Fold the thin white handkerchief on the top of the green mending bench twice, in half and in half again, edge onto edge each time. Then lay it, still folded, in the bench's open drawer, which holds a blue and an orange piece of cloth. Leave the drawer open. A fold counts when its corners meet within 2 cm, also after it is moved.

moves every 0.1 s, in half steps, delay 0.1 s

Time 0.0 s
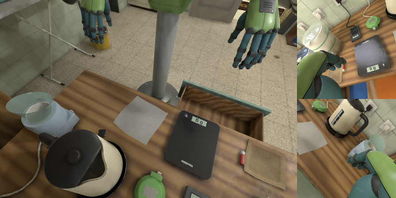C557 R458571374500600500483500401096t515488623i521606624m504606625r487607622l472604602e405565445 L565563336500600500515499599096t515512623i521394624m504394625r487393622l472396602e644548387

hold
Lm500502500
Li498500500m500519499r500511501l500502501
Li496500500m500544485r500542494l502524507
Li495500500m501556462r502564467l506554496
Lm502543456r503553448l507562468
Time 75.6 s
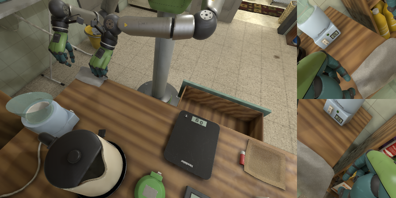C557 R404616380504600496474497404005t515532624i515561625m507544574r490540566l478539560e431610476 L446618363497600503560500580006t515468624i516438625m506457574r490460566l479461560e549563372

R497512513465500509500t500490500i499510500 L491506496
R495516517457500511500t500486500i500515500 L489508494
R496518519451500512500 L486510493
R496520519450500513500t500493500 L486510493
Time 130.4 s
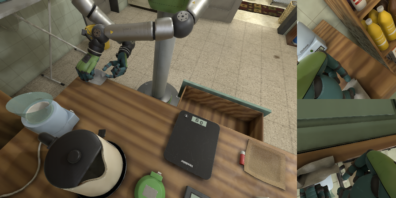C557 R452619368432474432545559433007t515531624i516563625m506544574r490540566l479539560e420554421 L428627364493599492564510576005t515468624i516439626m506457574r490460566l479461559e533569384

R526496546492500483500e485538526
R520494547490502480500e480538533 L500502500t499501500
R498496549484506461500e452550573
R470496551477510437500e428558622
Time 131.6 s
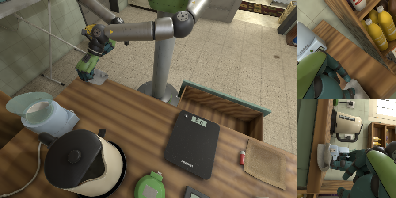C557 R431615398433547443540458418007t515531624i516563625m506544574r490540566l479539560e391553485 L428627364493599492564510576005t515468624i516439626m506457574r490460566l479461559e533569384

R410472517489500420500
R412474517490498422500
R421478515489498431500 Lt500501501
R433484512492500442500
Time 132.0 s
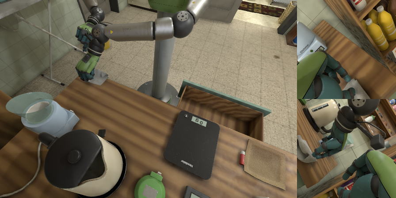C557 R413610402468571437509436424007t515531624i516563625m506544574r490540566l479539560e393539512 L428627364493599492564510576005t515468624i516439626m506457574r490460566l479461559e533569384

R451488508495500456500
R465492507495500468500
R480496504
R494500499499502494500
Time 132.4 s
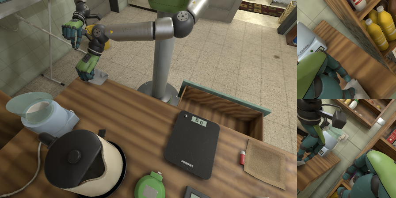C557 R404608404490574434490433426007t515531624i516563625m506544574r490540566l479539560e395536518 L428627364493599492564510576004t515467625i516439626m506457574r490460566l479461559e533569384

R500500498 Lt500502500
R502500500500500500500
L500500500
R500500500500496500500 L500492500
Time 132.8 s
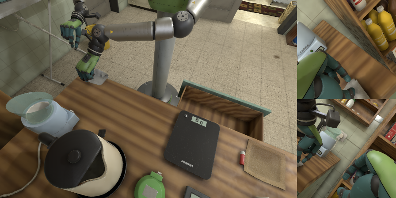C557 R404608404490574434489433426007t515531624i516563625m506544574r490540566l479539560e395537518 L428627364493599492564510576005t515468624i516439626m506457574r490460566l479461559e533569384

R500500498500492500500 L500478500
R500498498500488500500 L504464499
R502500500500486500500 L512456498498502500500t500502500i499497500
R500500500500484500500 L532452495496506503500t500507500i499491500
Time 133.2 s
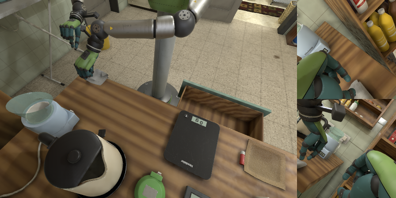C557 R405608404496574433496433426007t515531624i516563625m506544574r490540566l479539560e395536518 L429620364493599492565511576007t515469625i516439626m506457574r490460566l479461559e535567382

R500500498500484500500 L549452492496508503500t500512500i499486500
R502500498500484500500 L561454489496510503500t500513500i500486500e570482453
R502500498500484500500 L561456489496510503500e571480457
R500500500500484500500 L561456489496510503500e572482462
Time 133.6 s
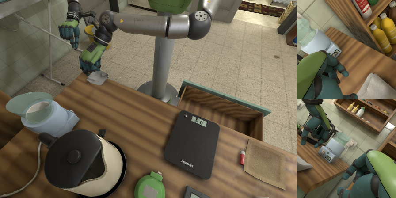C557 R405608403504574433505433426007t515531624i516563625m506544574r490540566l479539560e395536518 L441610362490599489569515571027t515482625i515424626m506457574r490460566l479461559e549563372

R500500500500484500500 L558458492498510502500e567484469
R500502500500486500500 L549464492498508502500e556484476
R500502500500490500500 L534476495498506502500
L516488497
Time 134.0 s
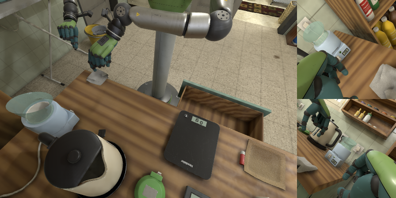C557 R405608403511574434512433427007t515531624i516563625m506544574r490540566l479539560e395536517 L451602360487598488573518566029t515484625i515423626m506457574r490460566l479461559e561560367

hold
hold
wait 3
R500500498
hold
